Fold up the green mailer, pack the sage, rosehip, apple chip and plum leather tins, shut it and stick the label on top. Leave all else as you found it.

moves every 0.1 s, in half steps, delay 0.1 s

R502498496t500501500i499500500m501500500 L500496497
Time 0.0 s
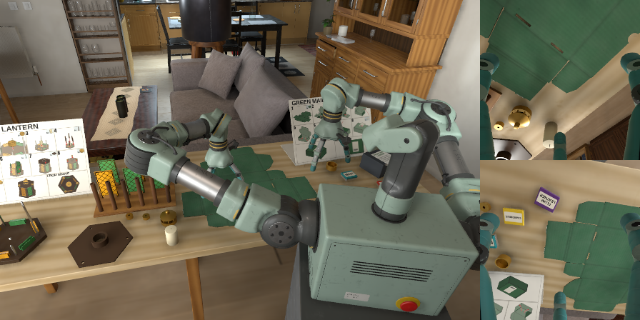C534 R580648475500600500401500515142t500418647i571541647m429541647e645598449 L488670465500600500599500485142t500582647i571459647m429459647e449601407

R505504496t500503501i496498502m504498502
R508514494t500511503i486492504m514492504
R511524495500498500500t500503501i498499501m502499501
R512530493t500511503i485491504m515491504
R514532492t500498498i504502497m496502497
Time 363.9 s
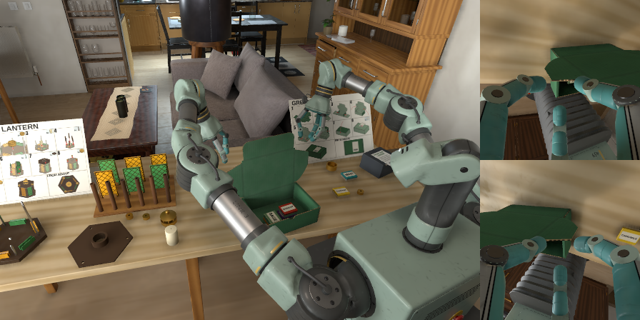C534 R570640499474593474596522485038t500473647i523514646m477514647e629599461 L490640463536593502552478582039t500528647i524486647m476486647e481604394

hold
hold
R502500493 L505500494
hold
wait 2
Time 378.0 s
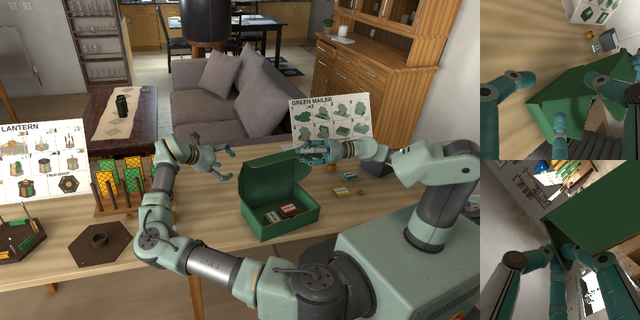C534 R558644476400509498505532405000t500492647i508505647m493501646e682654453 L494651466564557551548418531063t500540646i535480647m466480647e459642370

R495470511438500469500t499507496i496494497m507498496
R498478507456500478500t500502499i498497499m502499499
R500486503476500488500t500499500i500500499m499500500
Rt500498500i501500500m498501500
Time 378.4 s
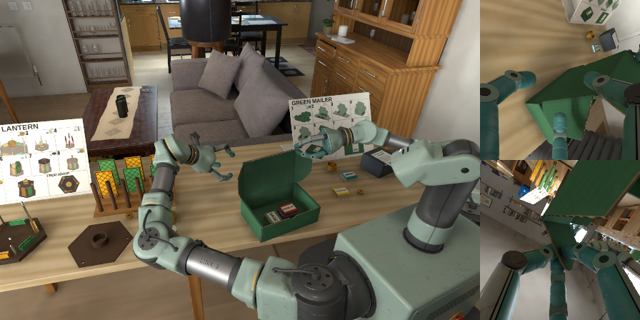C534 R557640478403523492508498400002t500491647i508506647m492501646e679641457 L493651467564557551548418531063t500540646i535480647m466480647e459642370

Rt500497500i502501500m498501500
Rt500496500i503501500m497502500
Rt500487499i510505499m491507500
R500498497t500486499m490508500
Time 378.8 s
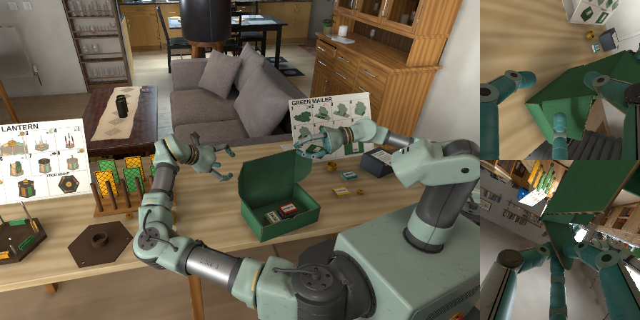C534 R557640478403524492508496400009t500487647i511507647m489503646e679640458 L494651466564557551548418531063t500540646i535480647m466480647e459642370

Rt500491499i507504500
Rt500498500m496504500
R503496498t500500501i503501500m497504500
R520486503492500496500
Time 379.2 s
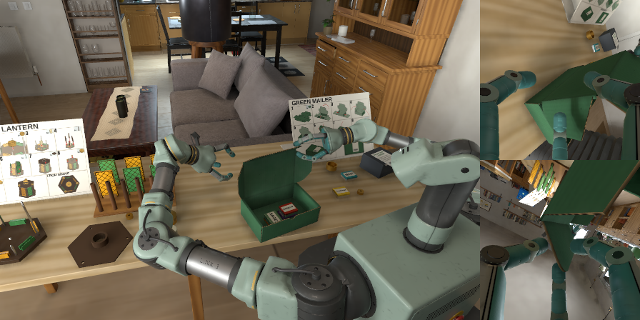C534 R557640478403524492508496400030t500476646i519512646m480510646e679640458 L494651467564557551548418531063t500540646i535480647m466480647e459642370

R537476510484500492500t500497500i504502500m497503500
R548470512482500493500t500498500
R549474509488500494500t500496500i504502501m497502501
R546480506492500496500i502501500
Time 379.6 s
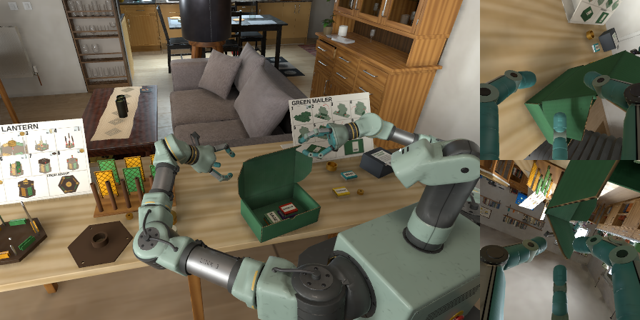C534 R564637480404527490507488401038t500473647i523513647m477513646e682638456 L494651466564557551548418531063t500540646i535480647m466480647e459642370

R545482507500498497500t500497500i503502500m497502500
R539490516522488499500
R532496526547474500500t500497500i503502500m497502500
R520506535566464502500
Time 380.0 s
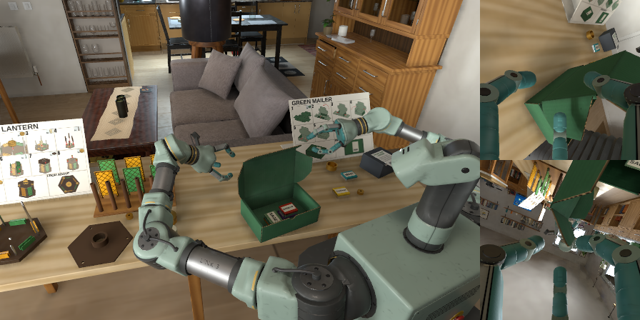C534 R571635482405528488510493401043t500470647i526515647m474515646e686637454 L494651466564557551548418531063t500540646i535480647m466480647e459642370

R510508537573460501500t500497500i503501500m497501500
R498514538574460503500i502501500m498501500
R490514537576460502500t500497500i502501500m497501500
R484516536576462502500i502501500m498501500
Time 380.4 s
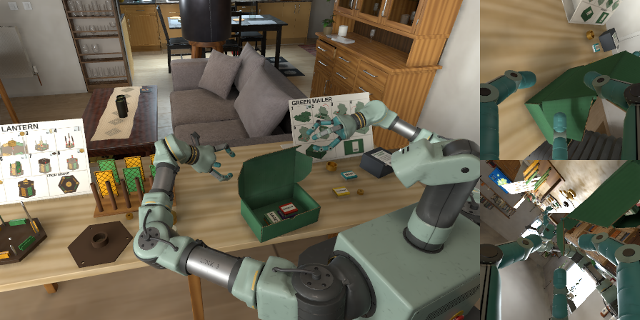C534 R572637489408535480532533411050t500467647i529516647m472516647e680638457 L494651467564557551548418532063t500540646i535480647m466480647e459642370

R482516536577462503500t500497500i503502500m497502500
R480518537577462503500
R480518537576460502500t500497500i503502500m497502500
R480518537576460502500
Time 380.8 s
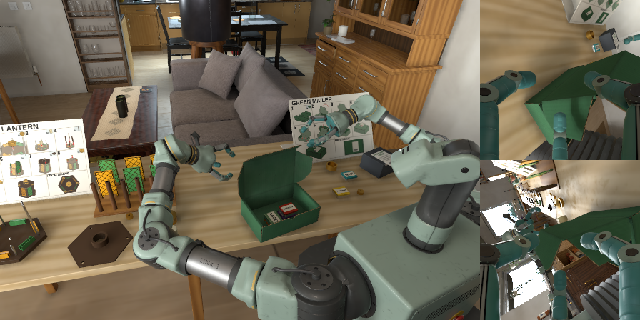C534 R569641495413543477548567444056t500464647i532518647m469518647e671636462 L494651467564557551548418531063t500540646i535480647m466480647e459642370

R482518536576460502500t500497500i502501500m498501500
R482518533574462503500
R485520526571464502500i501501500m498501500
R488532507558472502500
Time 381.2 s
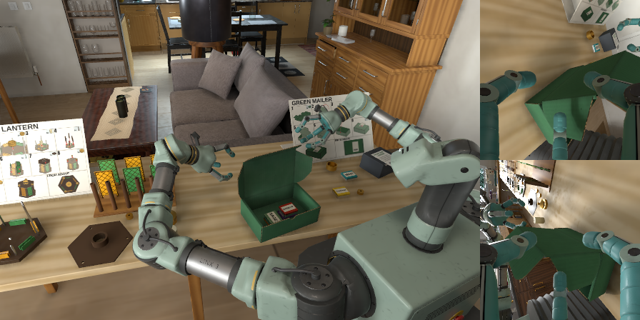C534 R566645502418553478556582490062t500461647i534519647m467519647e661633464 L493651467564557551548418531063t500540646i535480647m466480647e459642370

R492542486540480500500
R497536480520490500500
hold
hold
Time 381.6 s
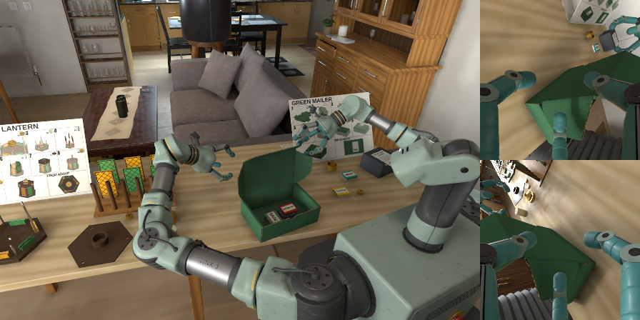C534 R565651501420557481555582515063t500461647i534520647m465520647e661635465 L493651466564557551548418531063t500540646i535480647m466480647e459642370

hold
hold
R500494473501500502500 L518496484
R499492451503500500500 L536494471499500498500
R497492438 L547494466
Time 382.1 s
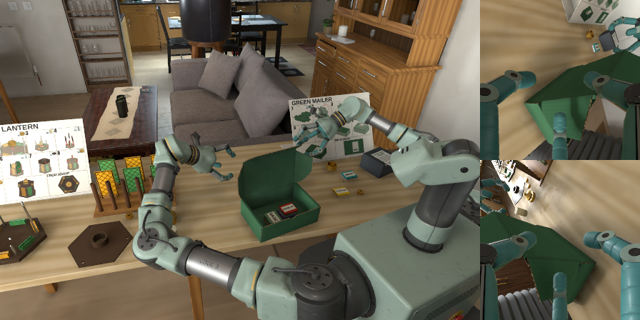C534 R564651499420557481555582516063t500461647i534520647m465520647e662635464 L495651466564557551548418531063t500540646i535480647m466480647e459642369

R494492445503500500500 L546492471
R487494452 L543494481
R483496460 L543494488
R477496462 L545496494
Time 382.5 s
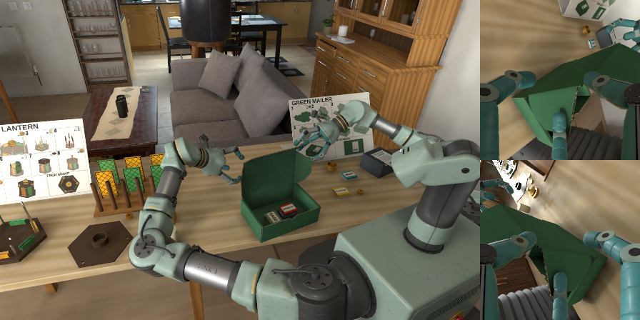C534 R563650490420557482555582517063t500461647i534520647m466521647e666637463 L502651461564557551547418532063t500540646i535480647m466480646e457644366

R472496466 L543496498500500500500
R478496474m499499500 L533496501m498501500
R490498483501500502500m499498500 L520498497501500502500m498502500
R507502475510500507500m498497500 L516502481511498505500m497502500e497518485
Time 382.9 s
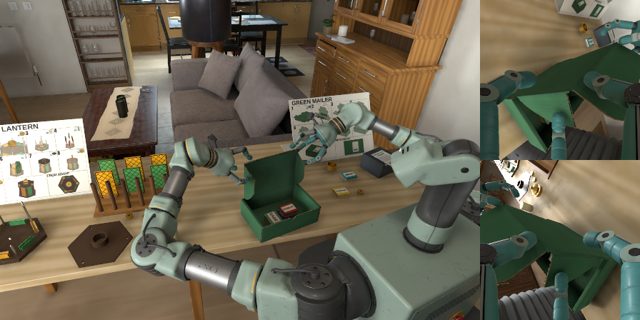C534 R559650485420557482555582517063t500461647i534520647m467522646e665637463 L509650461564557551547418532063t500540646i535480647m467479646e458644367

R518508460521500512500 L522506462523498511500m497503501e489534458
R526510444531500515500 L527510445531498515500
R528510437535500517500 L531510440535500517500
R529514439535500517500m498498501 L531514440535500517500
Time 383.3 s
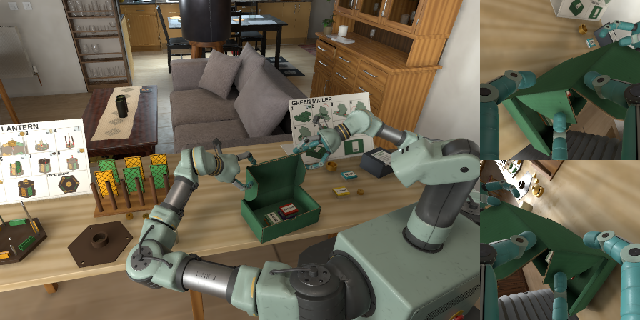C534 R562652479417554489550582527063t500460647i534520647m466520646e672640461 L512652455560554558552418522063t500540646i535480647m466480647e456648361

R527520443533500518500m498498501 L530520443536500516500m498502500
R524526445533500518500e561524465 L527526445536500516500
R524530445533500518500e560522463 L527530445533502515500
R524534448535500517500t500501499 L527534448533502515500t500499500
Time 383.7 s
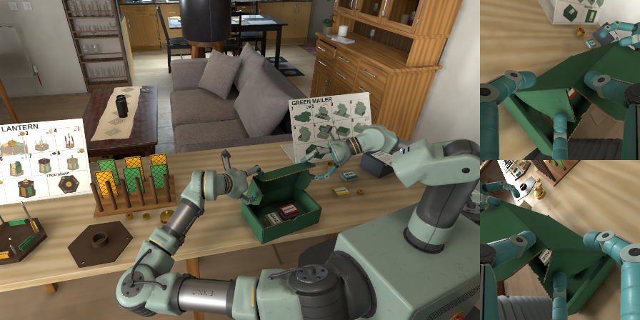C534 R566655470411547500542580544064t500459647i534520647m466520647e684644455 L516655446555546569560420505064t500541647i535480647m465480647e454654349

R522534452533500515500m498499500 L525534452532500516500
R514526465524500512500 L518526467523500511500t500498500
Rt500502500 Lm499502500
R502502493
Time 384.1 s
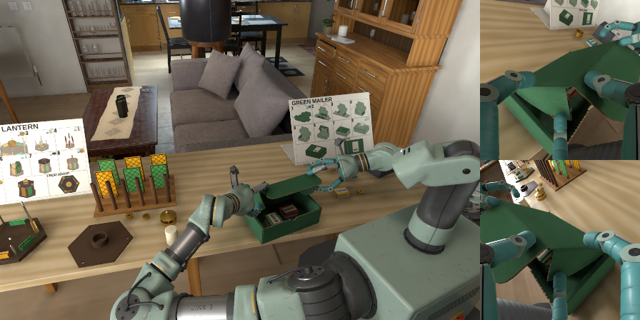C534 R570660463408538507535574558064t500459646i534520647m465520647e692647449 L519660439552539576567426492064t500541647i535480647m464480647e454659338

Rt500502500 Lt500498500m500502500
hold
R501500494500500497500 L504500495498500501500m501501500
R511514477499500486500 L508512477492500509500
R522528459499500471500m500498500 L515528457479500518500
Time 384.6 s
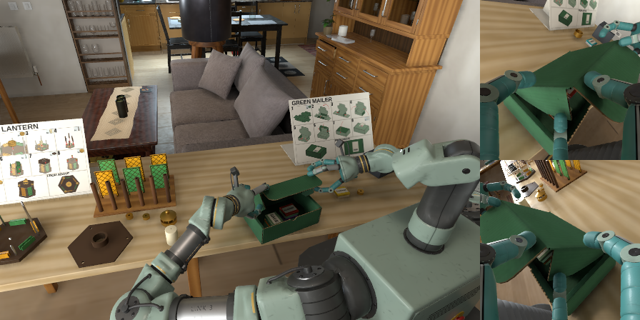C534 R570660463408538507535574558064t500460646i534520647m465520647e693648448 L520660439552538576567426491064t500540647i535480647m464480647e454659337

R531540448495504452500 L520540443460496527500m501502500
R533544446489508438500 L521544440444492531500
R531550450486512431500 L520550446436488532500m501501500
R526552458486514433500m501501500 L515552452437488529500m500499500
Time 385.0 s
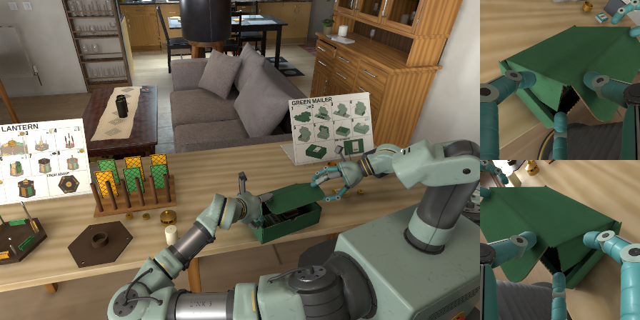C534 R575668454422562507556563554063t500461646i534520647m464518647e688642452 L523668429543563565577437509063t500539647i535480647m466481647e452652344

R519540471490510453500 L511540467455490520500
R511514487495506474500 L504514482477494512500
R502472503498504487500 L496472501490496507500
R496438518497502490500 L489436515492498506500
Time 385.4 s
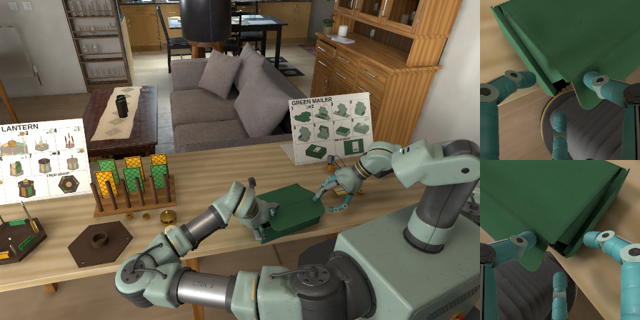C534 R578675450441580507573550547063t500460646i534520647m465520647e682639457 L524675424532580550582450527063t500540647i535480647m466481647e453648352

R489416533497504490500t500501501 L480414527491496504500
R489410543496504488500t500500501 L475410533488496504500t500501500
R490410547492508486500 L469412535484494502500t500501500
R494412549489510485500 L464414536481490501500
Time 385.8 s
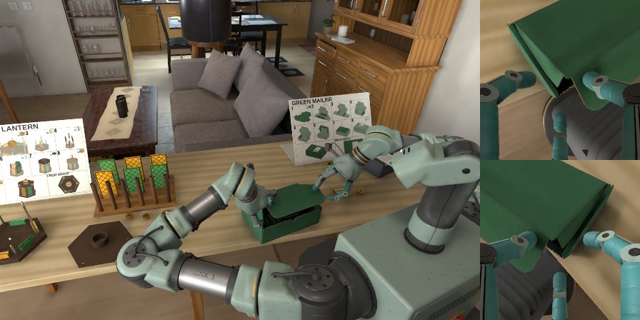C534 R577664455446584507577546545063t500461647i534520647m465520647e677630459 L521663428529584546583454531063t500539647i535480647m466481647e454639358

R498414551484514482500 L460416534476486498500
R502420550480516480500 L458420531472484496500
R503442535484512485500 L470442520478488497500
L484468509
